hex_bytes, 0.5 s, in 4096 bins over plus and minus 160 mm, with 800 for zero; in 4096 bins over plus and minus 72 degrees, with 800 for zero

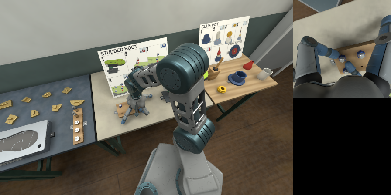R -54 687 349, 0 100 -1, -74 1 67, 28, tips 0 -23 127, 124 0 138, 0 24 127, -124 0 138. Base. Head 25 57. Camera 1493, 0 84 54, 100 0 0

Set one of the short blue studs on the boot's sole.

802801820800800800E228008368098008008008007C9803800800800800800800800800
